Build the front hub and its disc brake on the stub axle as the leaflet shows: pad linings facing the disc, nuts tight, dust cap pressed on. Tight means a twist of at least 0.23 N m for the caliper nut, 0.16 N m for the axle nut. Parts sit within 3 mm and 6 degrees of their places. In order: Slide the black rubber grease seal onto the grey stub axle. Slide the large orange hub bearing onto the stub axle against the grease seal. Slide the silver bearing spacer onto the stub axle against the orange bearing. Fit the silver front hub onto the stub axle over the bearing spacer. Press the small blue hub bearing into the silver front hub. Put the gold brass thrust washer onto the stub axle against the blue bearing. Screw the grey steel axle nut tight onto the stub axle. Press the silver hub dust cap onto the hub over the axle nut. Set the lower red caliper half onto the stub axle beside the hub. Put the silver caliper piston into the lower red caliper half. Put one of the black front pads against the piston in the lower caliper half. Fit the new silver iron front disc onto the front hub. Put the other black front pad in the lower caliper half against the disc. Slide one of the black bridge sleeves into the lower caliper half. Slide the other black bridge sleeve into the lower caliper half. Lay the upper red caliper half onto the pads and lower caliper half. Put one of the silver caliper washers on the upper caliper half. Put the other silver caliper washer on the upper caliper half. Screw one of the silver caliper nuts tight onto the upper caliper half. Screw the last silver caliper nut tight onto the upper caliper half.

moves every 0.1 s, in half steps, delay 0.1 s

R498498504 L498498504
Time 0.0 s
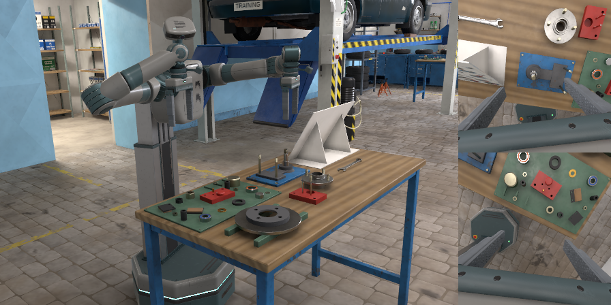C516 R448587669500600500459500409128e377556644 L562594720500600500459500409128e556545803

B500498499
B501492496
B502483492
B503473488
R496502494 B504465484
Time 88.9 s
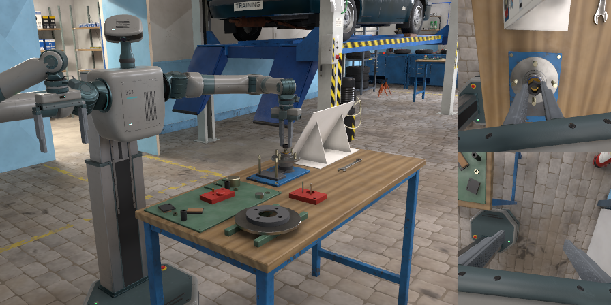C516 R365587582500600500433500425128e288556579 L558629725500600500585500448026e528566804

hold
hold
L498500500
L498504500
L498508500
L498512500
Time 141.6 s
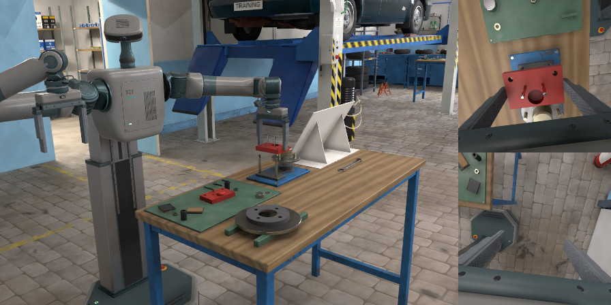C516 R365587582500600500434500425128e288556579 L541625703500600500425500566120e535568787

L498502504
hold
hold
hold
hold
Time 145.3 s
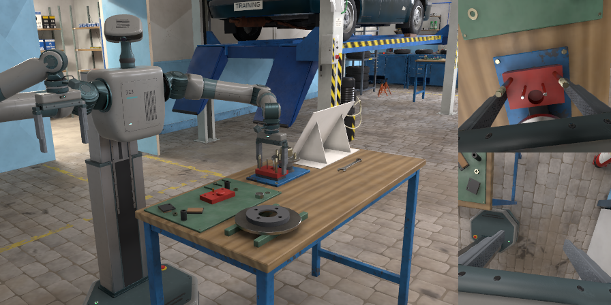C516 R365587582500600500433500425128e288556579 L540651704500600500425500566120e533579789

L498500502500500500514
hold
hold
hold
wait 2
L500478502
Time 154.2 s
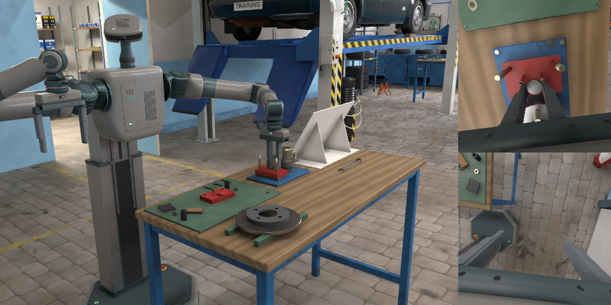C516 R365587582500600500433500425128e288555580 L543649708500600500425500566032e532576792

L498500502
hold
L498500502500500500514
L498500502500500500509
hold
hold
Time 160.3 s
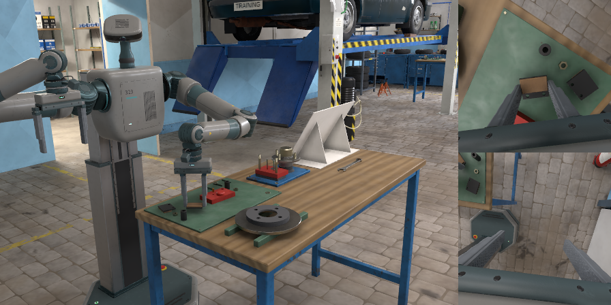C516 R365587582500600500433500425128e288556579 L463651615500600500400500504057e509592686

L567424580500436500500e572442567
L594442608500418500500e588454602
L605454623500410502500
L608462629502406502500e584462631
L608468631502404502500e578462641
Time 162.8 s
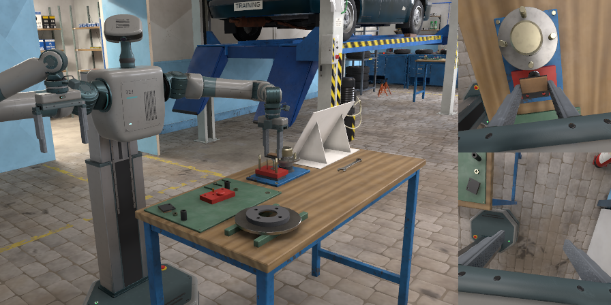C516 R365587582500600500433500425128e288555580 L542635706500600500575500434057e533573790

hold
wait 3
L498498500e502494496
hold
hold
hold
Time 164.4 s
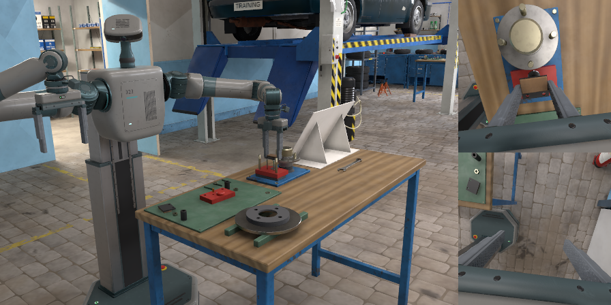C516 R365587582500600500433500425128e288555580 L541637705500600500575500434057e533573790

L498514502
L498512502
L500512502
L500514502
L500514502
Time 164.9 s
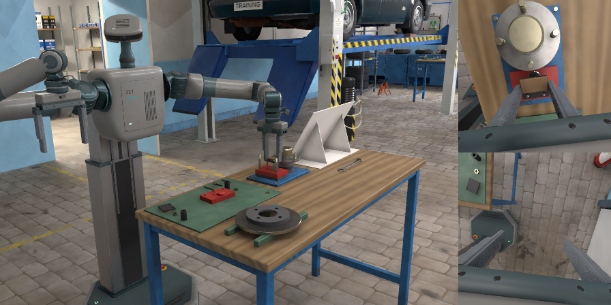C516 R365587582500600500433500425128e288555580 L541640705500600500575500434057e533574790

L498514502
L498514502
L498514502
L498514502
L500512502
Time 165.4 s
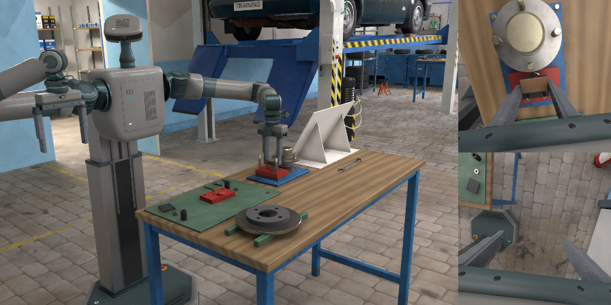C516 R365587582500600500433500425128e288555580 L541643705500600500575500434057e533575790

L500512502
L500512500
L498514500
L498514500
L498514502
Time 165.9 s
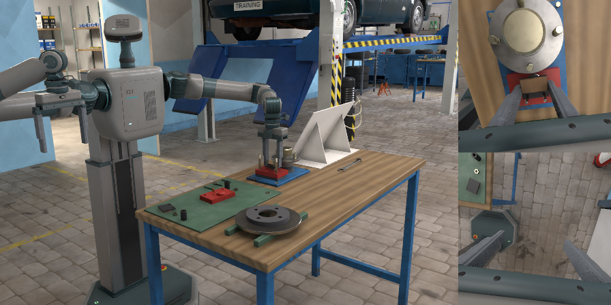C516 R365587582500600500433500425128e288555580 L541646705500600500575500434057e533576790

L498514502
L498512502
hold
L500502502
hold
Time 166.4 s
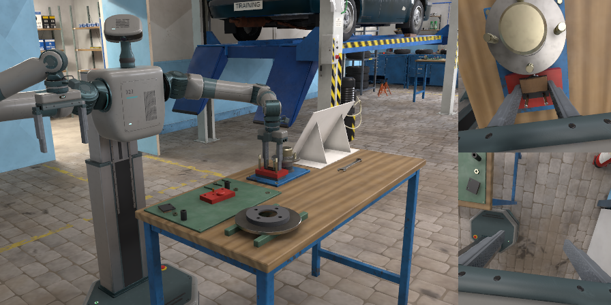C516 R365587582500600500433500425128e288555580 L541649705500600500575500434057e533577790

hold
L500500502500500500515
L500500502500500500509
hold
hold
hold
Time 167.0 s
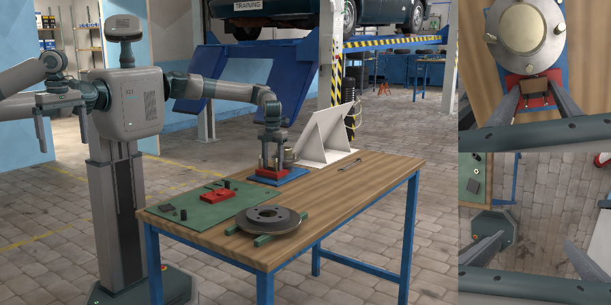C516 R365587582500600500433500425128e288555580 L541649705500600500575500434066e533578790

hold
R500496502500502500500 L498494502
R500492502e510512493 L498490502
R502488502500504500500e512510493 L500484502
R502486500e513502491 L500482502e502494498
R502486500500504500500e513498491 L500482502e504494498
R502486500500504500500e510496493 L498484502e504496498
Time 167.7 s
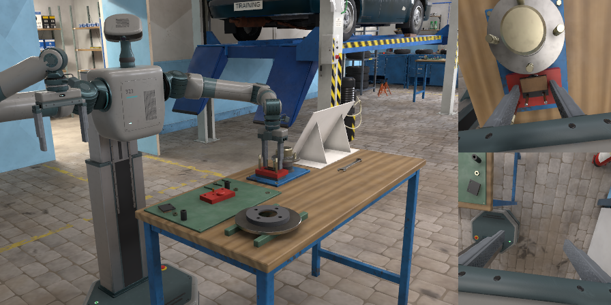C516 R365585582500600500432500427128e289556579 L541647705500600500575500434066e533577790

R502484502498504500500e510494493 L498484502e504492498
R502484502498504500500e508490494 L498482500e504494498
R506484500500510500500e510490495 L498476502
R530496494500536500500e533494478 L500446502
R559510488500566500500e556496463 L498414498500504500500
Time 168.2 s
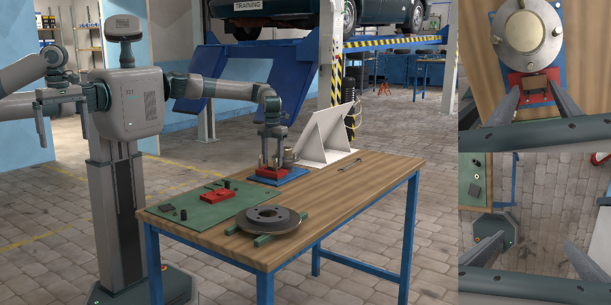C516 R366583582500600500429500429128e291554578 L541644705500600500575500434066e533575790

R583524481500590500500 L487394475500522500500
R594534478500600500460 L473398446500546500500
R596540478500604500460 L457424413500574500500
R594546478498606500460 L445452388500592500494
R591546480498606498472 L436480374500602500500
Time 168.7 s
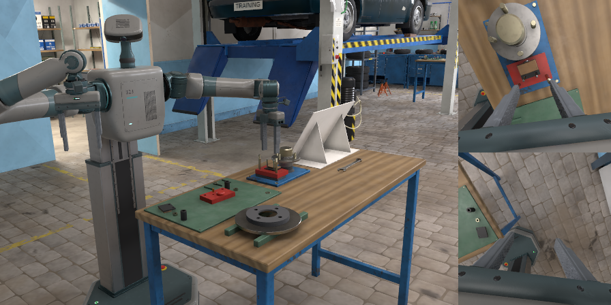C516 R382588578499600500402499482073e304554570 L537626697500600500556500417065e536570783

R591548480498606498500e578512465 L432500366500606500500e521506355
R591548480498606498500e578510473 L430512365500608500500e511510348
R591548480498606498500e580510473 L432520366500608500500e503512348
R591548482498606498500e582514475 L432522366500608500500e495516349
R591548482498606498500e582516477 L432524366500608500500e487516351
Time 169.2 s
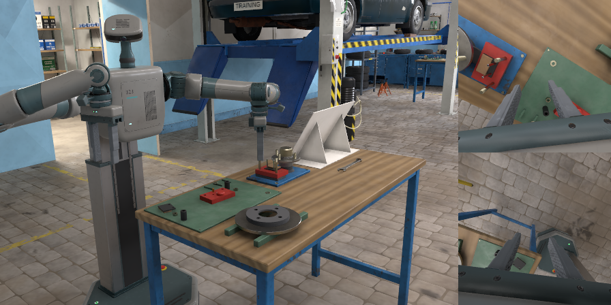C516 R401598573499600500415499552060e320557563 L525627670500600501487501401060e540572756

R591548482498606498500 L432524366498608500500e479514352
R591548480498606498500 L432524366498608500500e473510358
R591548480498606498500 L432524366498608500500
R591548480500606498500 L432524366498608500500
R591548482500606500500 L432524366498608500500
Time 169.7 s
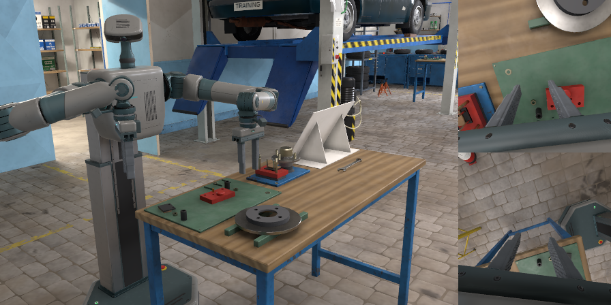C516 R419608569499600500471500596060e336560559 L511632643500600501423500436060e536574727

R591548482498606500500 L434524366498608500500
R593548482498606500500 L434526368498608500500
R593548482498606498500 L438528374498604500500
R593548480498606498500 L443530386498590498500
R593546482498606498500e588522505 L450530401496574498500
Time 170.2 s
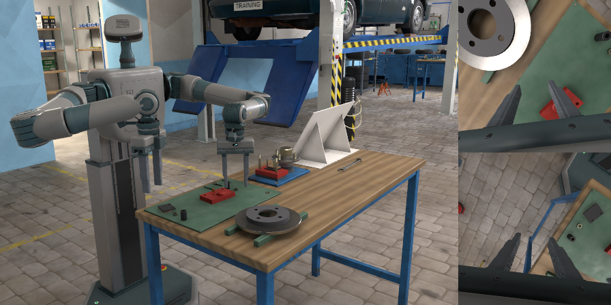C516 R437618564499600501542499591060e353565557 L499638617499600501400499503060e524575700

R591546482498606500500e588518507 L462532426496548498500
R591546482498606500500e589522511 L475532448e459508447
R591546482498606500500e589528515 L486524471
R593548482498606500500e589528519 L493510488498502500500
R591550480496606498500
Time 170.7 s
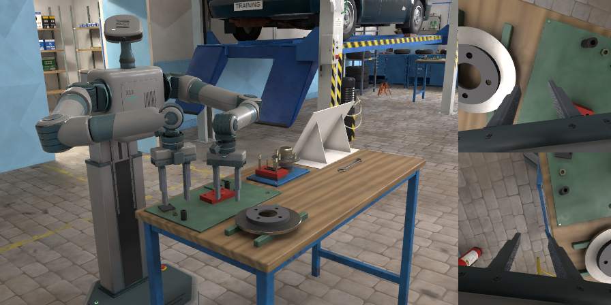C516 R455628560499600501591500540060e369569559 L492644604500600500405500530060e514576686

R589554481496604498500
R583554481498594500500
R577554483498578500500
R563552488498552500500
R547544491
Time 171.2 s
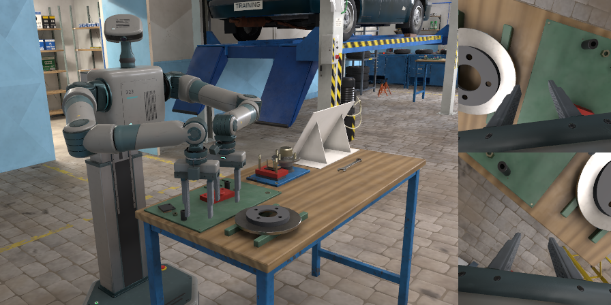C516 R472639556499600501597501477060e386574564 L492644603500600500405500530060e514576686

R526528496
R512514499
hold
hold
hold
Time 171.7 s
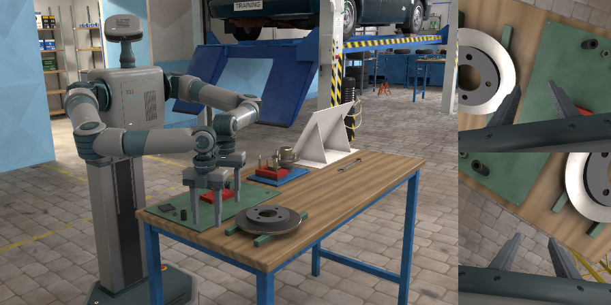C516 R477644554500600500595500470060e392577566 L492644603500600500405500530060e514576686

hold
hold
R498496504
R498494506 L500498504
hold
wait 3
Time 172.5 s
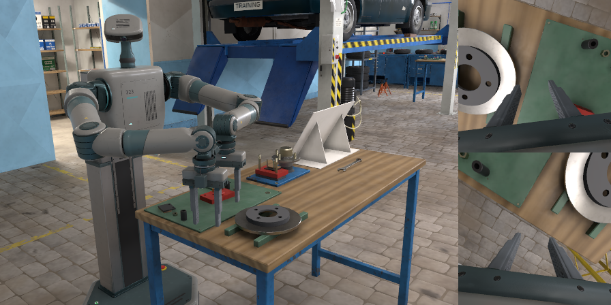C516 R477644555500600500595500470060e392577566 L492644603500600500405500530060e514576686

B503503500
B510511500
B520522499
R508500504500500500500 B530533499
B537540500
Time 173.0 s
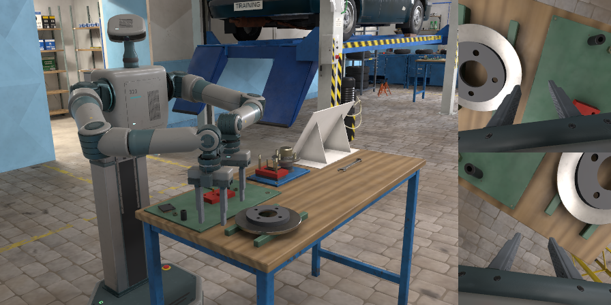C516 R483643555500600500595500470060e398577567 L499644604501600500405501530060e520576687

B540544500
B540544500
B536539499
B528531500
B518520500
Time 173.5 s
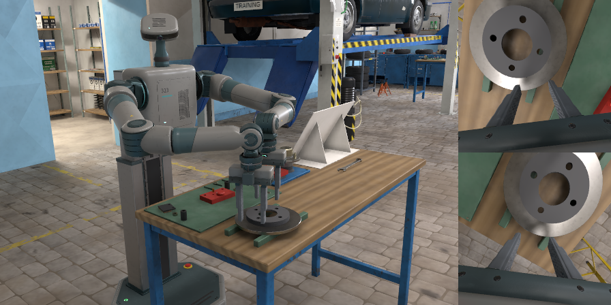C516 R513644558500600500595500470060e426577570 L529644607500600500405500530060e548576689

hold
hold
hold
R496498500
hold
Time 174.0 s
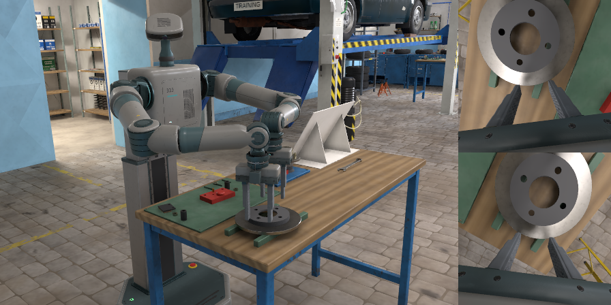C516 R516643559501600500595500470060e432577570 L532644607500600500405500530060e555576690

hold
hold
hold
hold
hold
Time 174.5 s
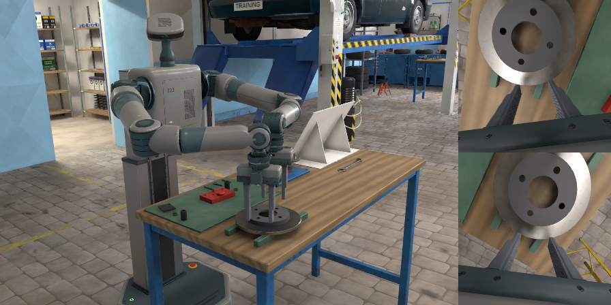C516 R517644559500600500595500470060e432577570 L533644607500600500405500530060e555576690

hold
hold
hold
R500500504 L500500502
R505516514 L497514490
R511532523 L495530478
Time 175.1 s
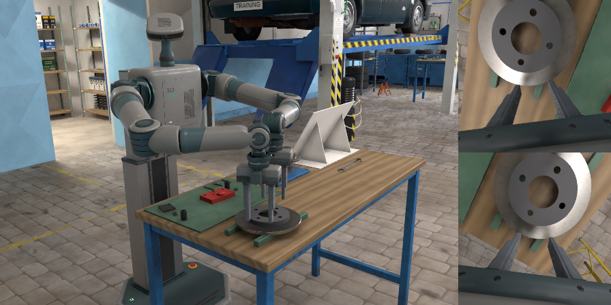C516 R517644559500600500595500470060e432577570 L533644607500600500405500530060e555576690

R512542527 L493540476
R509538523 L495536480
R505526516 L497528488
R501516512 L496518494
R501508514 L496510494
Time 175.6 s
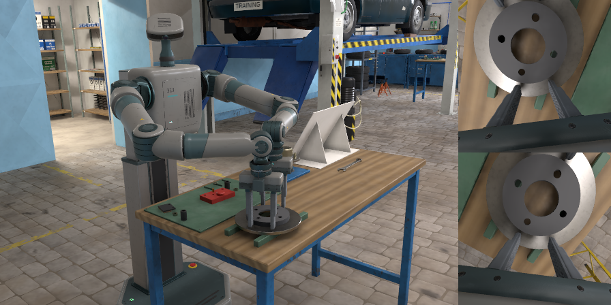C516 R519651562500600500595500470060e434581572 L532651603500600500405500530060e551579686

R503504518 L495504488
R507500524 L493500482
R508498527 L491498477
R510498531 L489498475
R512498539 L488498469
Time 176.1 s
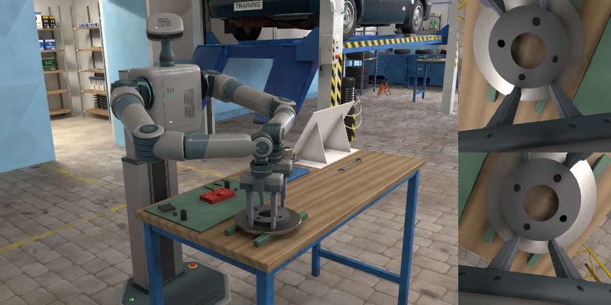C516 R519652564500600499595500469061e434582572 L531652601500600501405500530060e548580684

hold
R514498541
hold
hold
R514484541 L488484469
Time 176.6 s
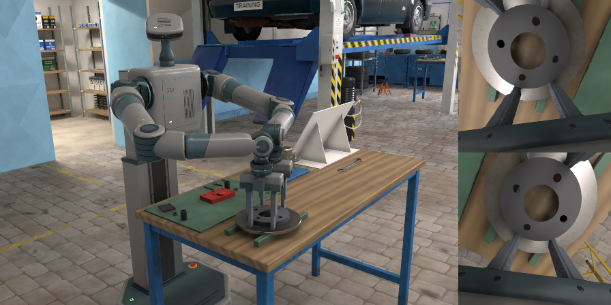C516 R519652564499600496595500468061e435582572 L532652601501600504405500531061e546580682

R516466541 L488468469
R517440547 L491440475
R524414560 L495414488
R537404588508494496500 L507398516e538452528
R549410615 L521404543e557456552
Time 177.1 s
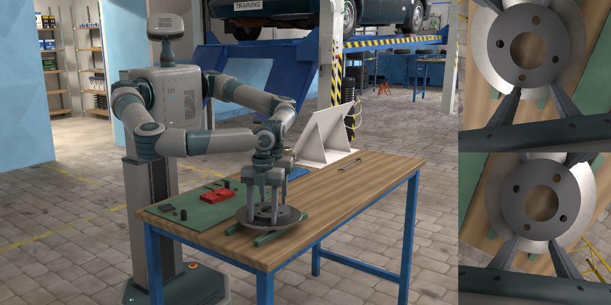C516 R520646564498600496594500467062e435579572 L532647601501600505405500532061e547577682

R562426634 L534418564
R569438643 L540430571
R571446645 L544438573
R569450645 L542440575
R569450646 L542442575
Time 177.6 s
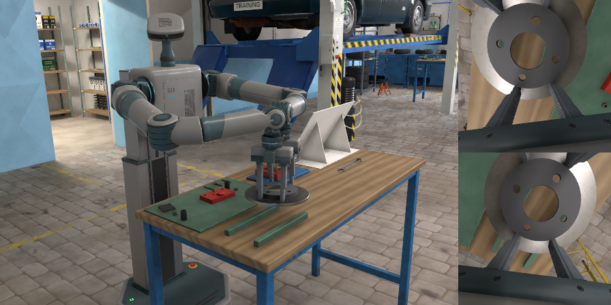C516 R530635582498600495594501467062e445574576 L542636618502600505405500531061e561571696

R569450648 L541442577
R569450648 L541444579e550482595
R569452648 L541444579e545478591
R569452648 L541444577e540476593
R569452646 L541446577
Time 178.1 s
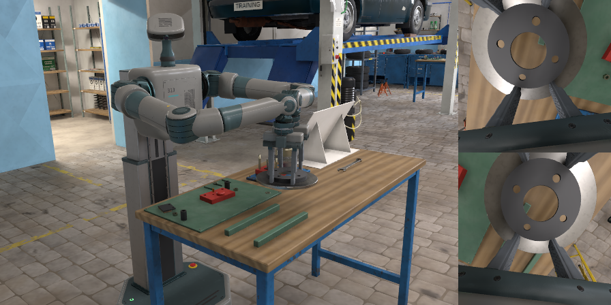C516 R542627604497600496595501468062e461570586 L554628641502600505405500531062e574568720

R569454646 L541448577
R567456646 L540450575
R563462642 L538456570
R558470634 L532464562
R549482617 L523476546
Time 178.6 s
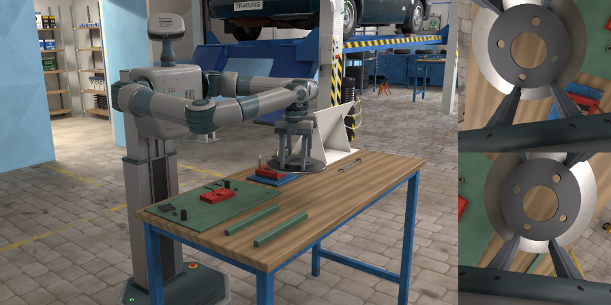C516 R552622622497600496595501468062e473567596 L564623659501600505405500530062e579565737

R538490599 L512486527
R525492576 L502490504
R517490557
hold
L484480471
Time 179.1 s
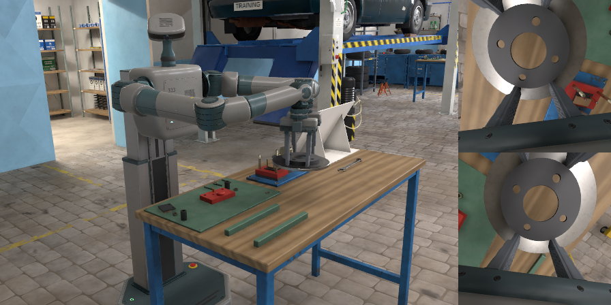C516 R557623631497600495595501468062e479566604 L569624668501600505405500530062e581566748

hold
hold
B498502500
B492508500
B483516500
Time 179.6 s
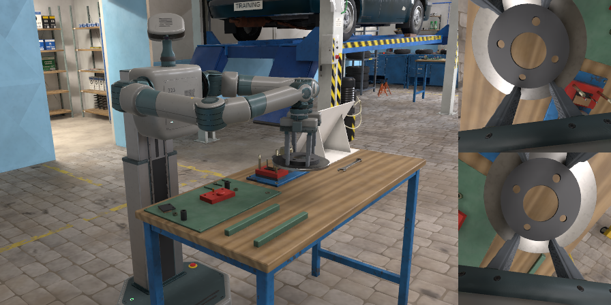C516 R557623632497600496595501468062e480566605 L569624669501600505405500530062e581566749

B474525500
B467532501
B460539501
R509484547 B455544501
B452547501
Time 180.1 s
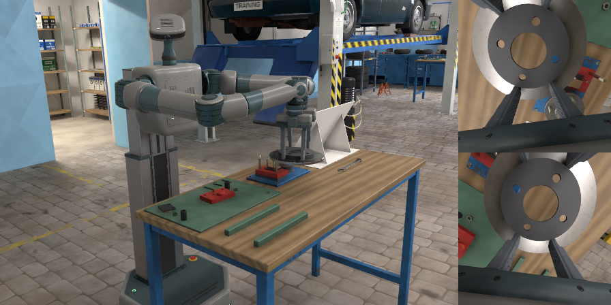C516 R556623654497600495595501469062e478566624 L567623691501600505404500530062e579566768

B451547501
B451547501
B453545501
B457541501
B463536501
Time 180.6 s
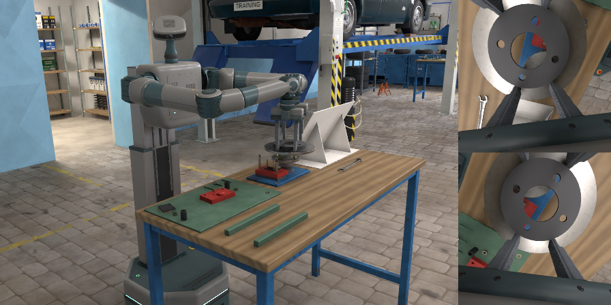C516 R554623689497600495595501469062e476566658 L565623726501600505404500529062e577566803

B470529500
B478521500
B487512500
hold
hold
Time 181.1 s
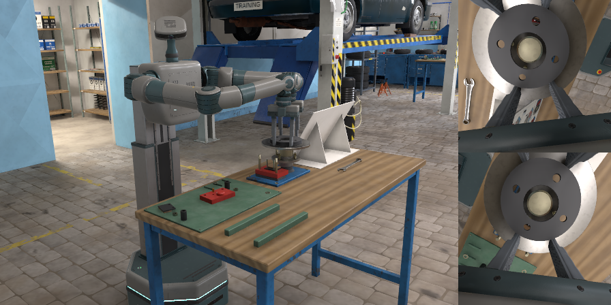C516 R552623706497600495595501469062e475566678 L564623743501600505404500529062e575566822

hold
hold
hold
hold
hold
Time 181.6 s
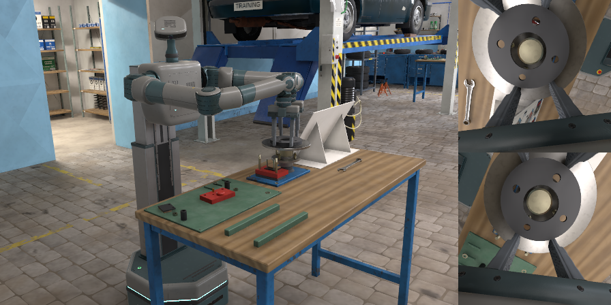C516 R552623706497600495595501469062e475566678 L564624742501600505404500529062e575566823

R507490545511498489500 L484484471488502497500
R507496549511498485500 L485490475488504493500
R505508550509498485500 L483502477486504493500
R505518548 L483514477
R505522546 L482518473
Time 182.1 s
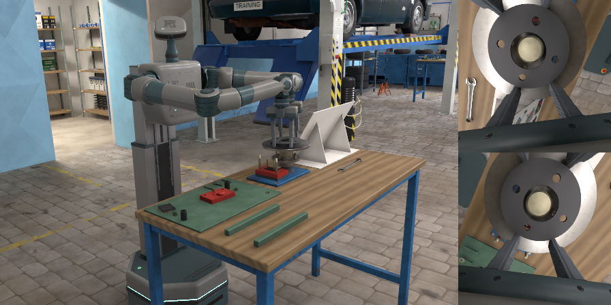C516 R552625706502600495595497468062e473568676 L564625743505600504405504530062e575566823

R507520543 L484518471
R508514541 L484510469
R508506541 L482504467
R506496540 L482494469
hold
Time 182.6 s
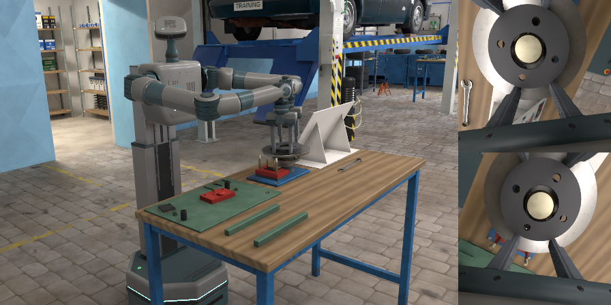C516 R552632707502600494595496468062e473572676 L564632743506600504405504530062e575570824

hold
R507484543
hold
L484480469490502501500
hold
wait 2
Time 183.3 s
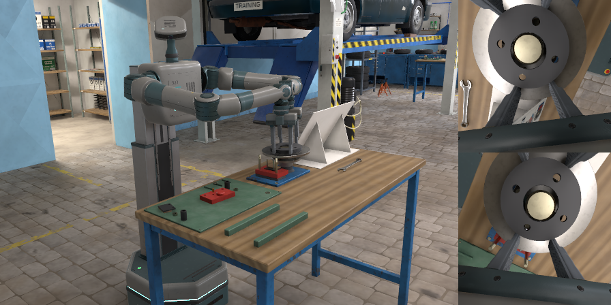C516 R552632707502600494595496468062e473572676 L564632744506600504405504530062e575570824

R506484538 L484482467488502503500
R506486536512498497500 L484486463488502505500
R506490534 L484490461
R508494537 L484494463
R508496539 L484496465488502503500
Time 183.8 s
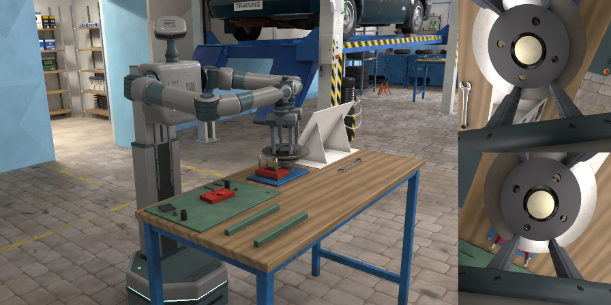C516 R552633706501600495595497468062e473572676 L564633743505600504405503531062e575570824

R508498541 L484496469
R506498540 L482496469
R508500541 L482496469
R506500540 L482496469
R508500541 L482496469
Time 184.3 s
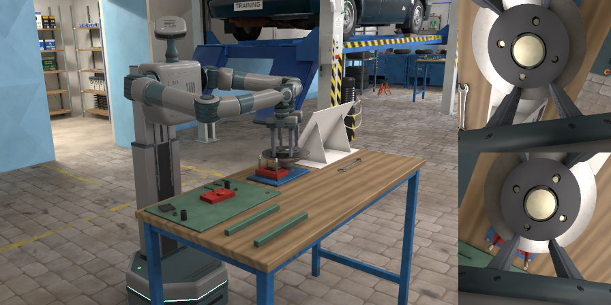C516 R552636706501600495595497468062e472574676 L564636743505600504405503531062e574572824

R508500541 L484496469
R508498541 L484496469
R508498541 L484496469
R508498541 L484496469
R508498541 L484496469
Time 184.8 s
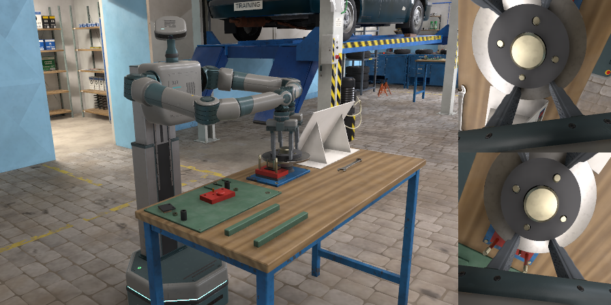C516 R552639706501600495595498468062e472576677 L564639743504600504405503531062e574574824

R508500541 L482496469
R508500541 L482494469
R508500541 L482494469
R508500541 L482494469
R508498541 L484496469
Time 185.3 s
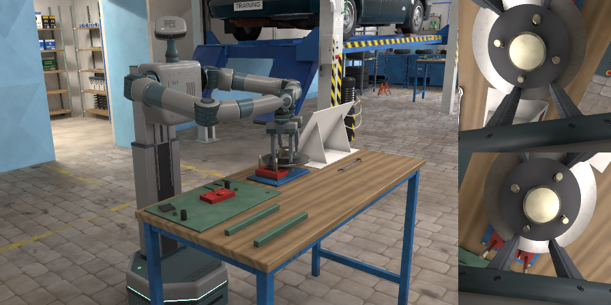C516 R552642706501600495595497468062e472577677 L564642743505600504405503530062e574575824

R508496541 L484494469
R508492541 L484490469
hold
hold
R504490532510496497500 L487490479490502503500
R501490522 L491490491490502505500
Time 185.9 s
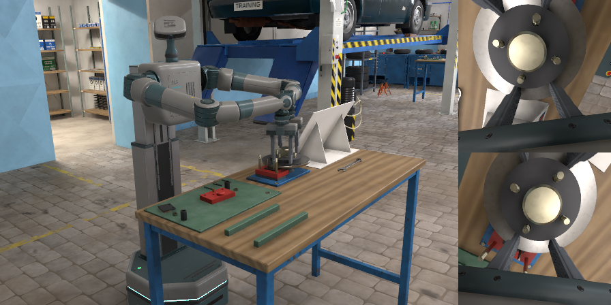C516 R552643706501600495595498468062e472578677 L564643743504600504405502531062e574576824

R497488514510498499500 L494492504
R496488506508498500500 L497492512492502506500
R494488504 L497492514
L497492512496500504500
R496492502
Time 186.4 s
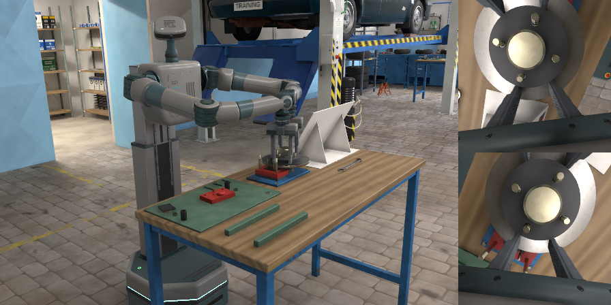C516 R552643706500600498595500468060e472578677 L564643743501600500405501531060e574577828

hold
hold
hold
hold
L496496498
hold
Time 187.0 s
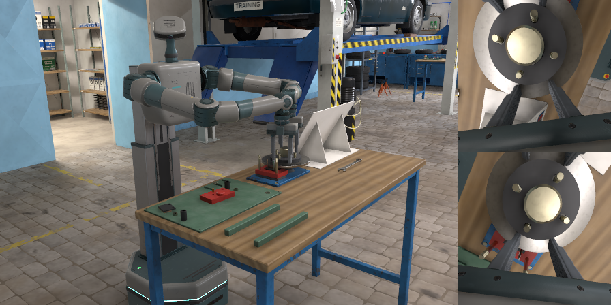C516 R552642706500600499595500468060e472578677 L564643745500600499405500531060e574577829

hold
hold
hold
R498474502502498500500 L496476500
R498450502 L496452500
R498416502 L498418500
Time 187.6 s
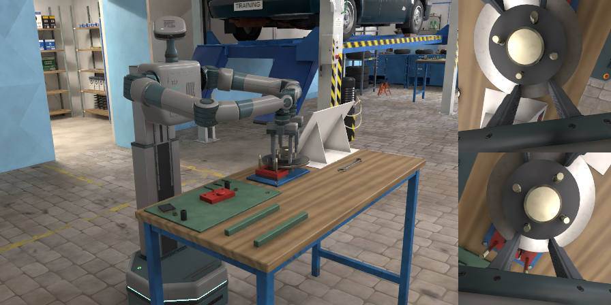C516 R552641706500600500595500468060e472578677 L564641744500600499405500531060e574576829

R490394497 L496394504e507444490
R458402471502506498500 L489378523
R417426441502514500500 L481374549502500500500
R383458415502520500500 L466394590
R364484401500524500510 L455418621
